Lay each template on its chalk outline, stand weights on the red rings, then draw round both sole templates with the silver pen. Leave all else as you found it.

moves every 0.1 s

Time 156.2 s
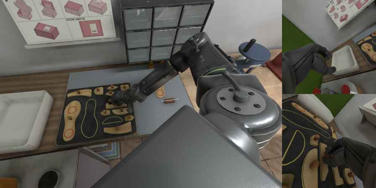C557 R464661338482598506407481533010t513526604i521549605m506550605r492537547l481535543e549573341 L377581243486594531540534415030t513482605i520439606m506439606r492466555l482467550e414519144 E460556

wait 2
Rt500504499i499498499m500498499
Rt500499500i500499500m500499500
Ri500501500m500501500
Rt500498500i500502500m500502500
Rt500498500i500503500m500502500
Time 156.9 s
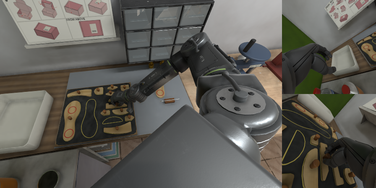C557 R464661338482598506407481533014t513524604i521551606m506552605r492537547l481535543e549573340 L377581243486594531540534415030t513482605i520439606m506439606r492466555l482467550e414519144 E460556

Rt500497500i500503500m500503500
Rt500493500i500510500m500509500r500498502l500499503
Rt500495500r500499503
Ri499506500r500498506l501499505
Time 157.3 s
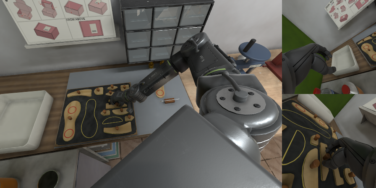C557 R464661338482598506407481533029t513519604i521560606m506560605r492535549l481534545e549573340 L377581243486594531540534415030t513482605i520439606m506439606r492466555l482467550e414519144 E460556

Rr500499504
hold
Rr500500502l500500501
Rl500500501
Rl500500501
R501498499r500500502l500500501
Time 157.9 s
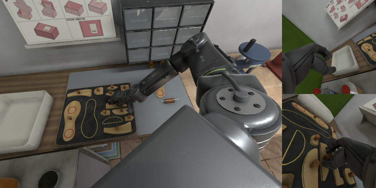C557 R464661338482598506407481533030t513518604i520561606m506561605r492534554l482533549e549573340 L377581243486594531540534415030t513482605i520439606m506439606r492466555l482467550e414519144 E460556

R501495499
R503490499
R504484499l501499501
R513480504500503499500
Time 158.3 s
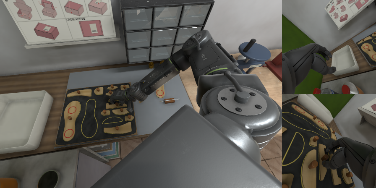C557 R465658338482598506407481533030t513518604i520561606m506561605r492534555l482533550e550571341 L377581243486594531540534415030t513482605i520439606m506439606r492466555l482467550e414519144 E460556

R527478513499509497500
R544481523497518494500
R556488530495526492500
R563496534494532491500e541490487
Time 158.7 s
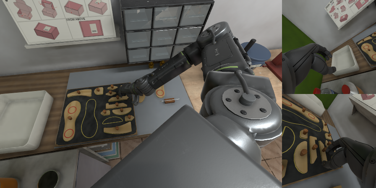C557 R479652346489599506416488552030t513518604i520561606m506561605r492534556l483532550e560564340 L377581243486594531540534415030t513482605i520439606m506439606r492466555l482467550e414519144 E460556

R566502536493534490500e537493486
R560509533494530491500e529495488
R547515526495521494500
R530516516498512497500
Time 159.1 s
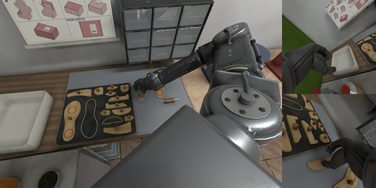C557 R498656356499600500436499577030t513518604i520561606m506561605r492534556l483532550e570563336 L377581243486594531540534415030t513482605i520439606m506439606r492466555l482467550e413520144 E460556

R515511508
R506505502500502499500
hold
hold
hold
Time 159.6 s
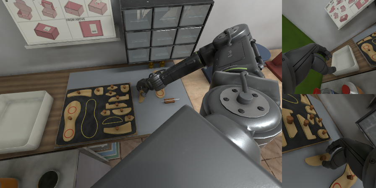C557 R500658357500600500438500578030t513518604i520561606m506561605r492534556l483532550e571563335 L377581243486594531540534415030t513482605i520439606m506439606r492466555l482467550e413520144 E460556

R501506500t500502500i500496500m500497500
R502512501t500504500i500494500m500495500
R502515501t500504500i500494500m500495500
R501512500t500504500i500494500m500495500
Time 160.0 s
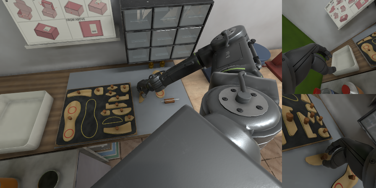C557 R501661358500600500438500578022t513521604i520555606m506557605r492534556l483532550e570565335 L377581243486594531540534415030t513482605i520439606m506439606r492466555l482467550e413520144 E460556

R501507499t500504500i500494500m500495500
Rt500504500i500494500m500495500
Ri500493499m500494499
Rt500499500i500498499m500494500
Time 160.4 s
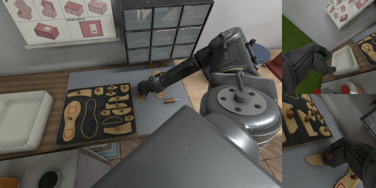C557 R501663358500600500438500578013t513525604i520550606m506551605r492534556l483532550e569566335 L377581243486594531540534415030t513482605i520439606m506439606r492466555l482467550e413520144 E460556

Rm500495500
Rm500495500
Rt500504499i500498499m499499499
Rt501509498i499496499m499499498r500500498l500500498
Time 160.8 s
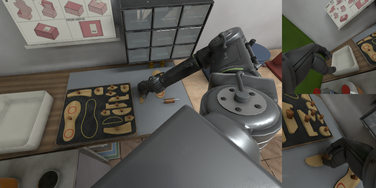C557 R501663358500600500438500578012t513523604i520549605m506546606r492534556l483532550e569566335 L377581243486594531540534415030t513482605i520439606m506439606r492466555l482467550e413520144 E460556

hold
Rr500500497l500500498
Rt500506499l500500498
Ri499495499r500500498
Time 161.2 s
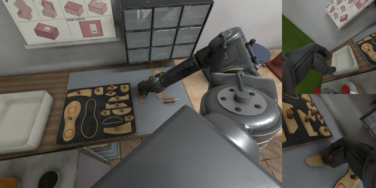C557 R501663358500600500438500578010t512525604i520549605m505547604r492534552l482533547e569566336 L377581243486594531540534415030t513482605i520439606m506439606r492466555l482467550e413520144 E460556

R501498493r500500498l500500498
R503496480
R506489463500495500500
R508478449500487500500m500499500r499501498l500501499
